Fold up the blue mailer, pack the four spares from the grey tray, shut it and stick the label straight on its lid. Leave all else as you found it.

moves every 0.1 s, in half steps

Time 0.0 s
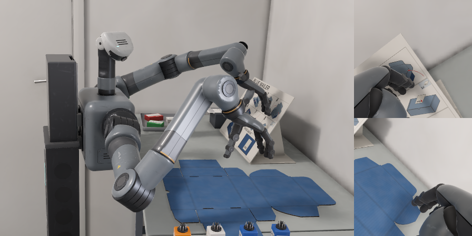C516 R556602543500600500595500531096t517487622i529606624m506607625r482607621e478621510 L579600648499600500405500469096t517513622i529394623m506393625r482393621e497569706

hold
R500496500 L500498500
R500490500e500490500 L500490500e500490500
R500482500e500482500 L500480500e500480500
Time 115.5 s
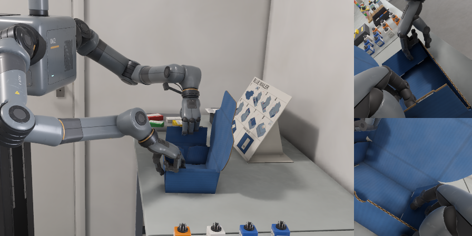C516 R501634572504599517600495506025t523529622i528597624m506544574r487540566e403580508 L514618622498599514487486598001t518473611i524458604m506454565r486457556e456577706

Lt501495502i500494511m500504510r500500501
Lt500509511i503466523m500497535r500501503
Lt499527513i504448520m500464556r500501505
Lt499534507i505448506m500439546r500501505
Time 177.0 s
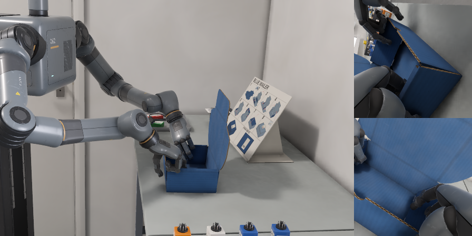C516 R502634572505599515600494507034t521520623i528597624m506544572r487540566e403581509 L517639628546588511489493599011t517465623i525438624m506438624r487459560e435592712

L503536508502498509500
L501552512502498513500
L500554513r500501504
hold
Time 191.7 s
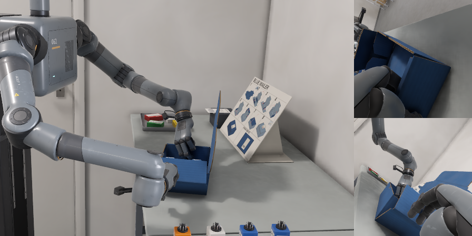C516 R499631542518576562521436574046t517516624i526578625m506578625r487541567e408581512 L519640627545589498529488595004t517461623i525440624m506443622r486457556e446582714

L497502500500506500500
hold
L500502500500502500500
hold
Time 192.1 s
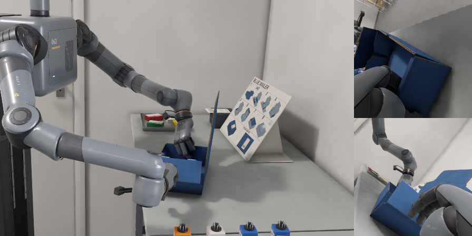C516 R499631542518576562521436574046t517516624i526578625m506578625r487541567e408581512 L519640627545589497531488594004t517462623i525440623m506443622r486457556e447582714

hold
R511494532502500499500e507498502
R521488562504498499500e512502509
R523486575504498499500e512510513
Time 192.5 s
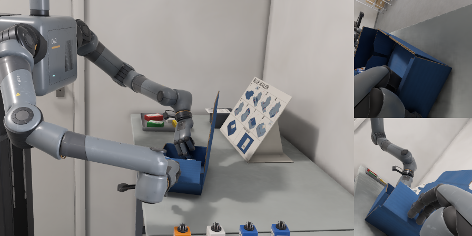C516 R501630548518575563520434573046t517516624i526578625m506578625r487541567e410581512 L519640627545589497531487594004t517462623i525440623m506443622r486457556e447581714

R521488576e508512514
R519490576e506510511
R513492572497500500500e505506506
R509494563485500503500
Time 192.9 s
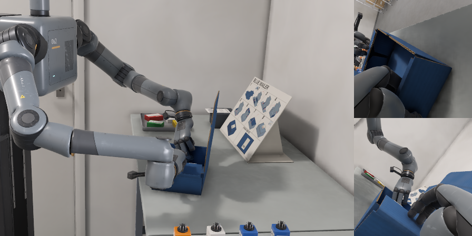C516 R505628565517575563520434573046t517515624i526578625m506578624r487541567e411583515 L519640627545589497531488594004t517462623i525440623m506443622r486457556e447581714

R509496553473500507500
R509502538460500510500
R505508526450500512500
R504514522443500514500t500503500
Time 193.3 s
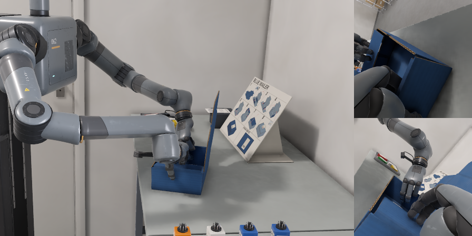C516 R506629572511592539524460588049t517512624i526578625m506578624r487541567e415576511 L519640627545589497531487594004t517462623i525440623m506443622r486457556e447581714

R504516519445500513500t500504500
R504512512466500508500t501504500i500499500
R502506506t501508500i500497500m500498500r500500499
Rt501513499i500495499m500496499r500500497
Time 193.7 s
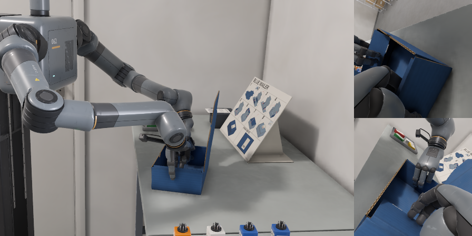C516 R507631573504599513526486595051t516511624i526578625m506578624r487541567e421570511 L519640628545589497531488594004t517462623i525440623m506443622r486457556e447581714

Rt501517498i500494499m500494499
Rt501515498r500500497
Rt501511499i500499500m500499500r500500497
Rt501507499i500502500m500501500r500500497
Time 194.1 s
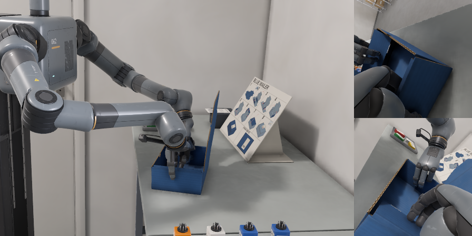C516 R507631573504599513526487595042t517514623i526572624m506574624r487541562e421570511 L519640628545589497531487594004t517462623i525440623m506444622r486457556e447581714

Rt500505500i500503501m500502501r500500497
R499506498497498492500t501515498i500498500m500497499r500501498
R496514491489496478500t502528494i499491498m500491497
R495522486487498470500t503537490i499486496m500486495r500501498 Li499518492
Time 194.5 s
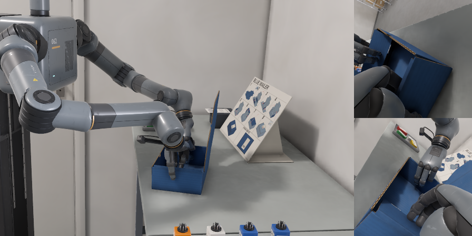C516 R507632572512599508524489596035t517520623i526571624m506572623r487541559e418570509 L519640628545589497531487594004t517462623i525440623m506444622r486457556e447581714

R497524490491500464500t502530491i499487497m500489497r500501498e463502480
R501524494493502463500t502527492i499486497m500489498r500501498e461506484
R503526500494504465500t501517496i499490498
R504524502495502474500t502511498i500496500m500497500
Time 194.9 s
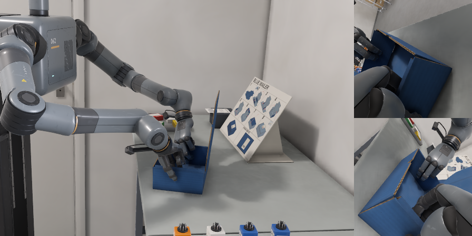C516 R507634569535594502523490597012t516534620i525562622m506562621r486542557e410571505 L519640628545589498531487594004t516462623i525441623m506444622r486457556e447581714

Rt502505500i500501501m500501501r500500499
Rt502502500i500503501m500503501
R504518499t502499501i500503501m500505502
Rt501497501i500503501m500505502
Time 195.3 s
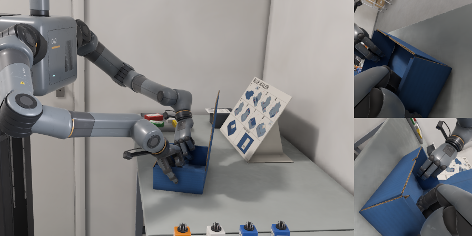C516 R508636569543591500523489597019t516529622i525565624m506564623r486543556e408572505 L519640628545589497531487594004t516462623i525441623m506444622r486457556e446581714

Rt501497501i500503501r500500501 L498500494
R499506496t501505499i500499500m500499500r500499503 L498500494
Rt502518495i499492498m500493497
Rt503530489i499485495m500487495r500500501
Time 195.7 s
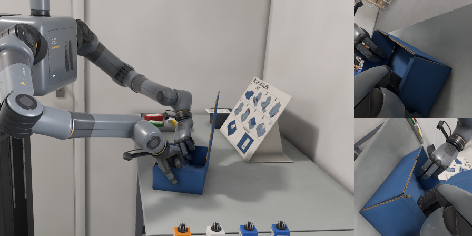C516 R507637569542591500523490597020t516529622i525566624m506565623r487542559e408572505 L519640628545589497531487594004t516462623i525441623m506444622r486457556e446581714

Rt504529489i499486495m500488495r500501499
Rt504530488i499484494m500487495r500501498
R502500503i499484495m500487495
R502500503
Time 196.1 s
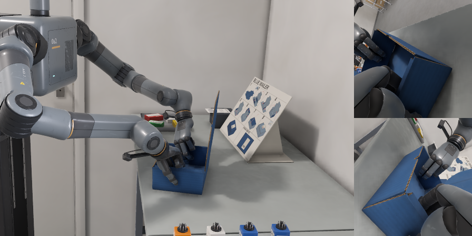C516 R507637569542591499523490597013t516532622i525562623m506562623r486543557e408572505 L519640628545589497531487594004t516462623i525441623m506444622r486457556e447581714

R501500502500500500500m500488495
R502502499498500501500
R500502497496500501500
R500502497
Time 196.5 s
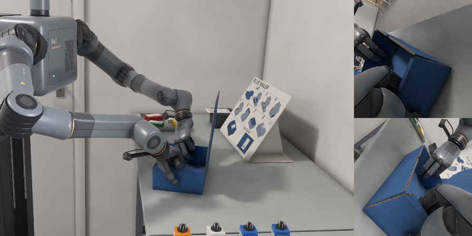C516 R507637568542591498523492597012t515533622i525562624m506562623r486543557e408572505 L519640628545589497531487594004t516462623i525441623m506444622r486457556e447581714

R500502497498500501500
R501502494497500502500
R501504494496500501500
hold
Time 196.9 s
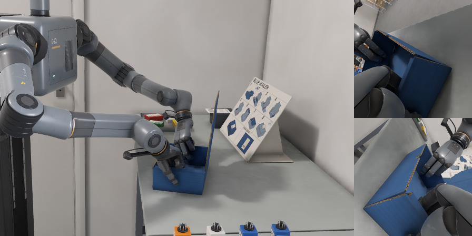C516 R507637568541591496523494597011t516534621i525562624m506562623r486543557e409572505 L519640627545589497531488594004t516462623i525441623m506444622r486457556e447581714

hold
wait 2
R499506496
R499510496
R499516496498500501500
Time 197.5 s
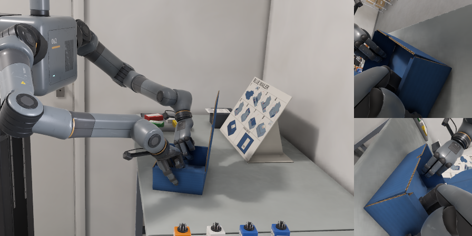C516 R507638567542591495523495597011t516534621i525562624m506562623r486543557e409572505 L519640627545589497531488594004t516462623i525441623m506444622r486457556e447581714

R498522494
R500528493 L500502500
R498532491498502504500
R497536490498502504500
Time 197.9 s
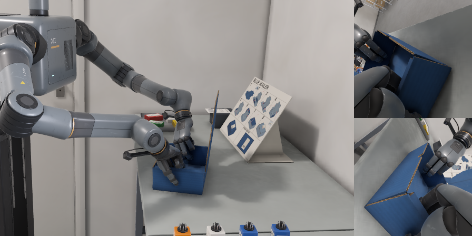C516 R507638567542590494523496597009t516535621i525560623m506561623r486543556e409572506 L518640627545589497531488594004t516462623i525441623m506444622r486457556e447581714

R497538490
R497540490
R497542490
hold
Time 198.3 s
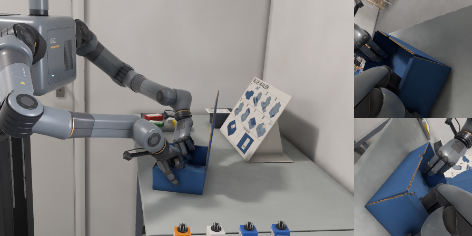C516 R507638567543590493522497597009t516535621i525560623m506560623r486543556e409572506 L518639627545589497531488594004t516462623i525441623m506444622r486457556e447581713

hold
hold
R497540485501502504500
R497540482499502506500
R496540481499502506500 Lt502470485i499519491m500508496
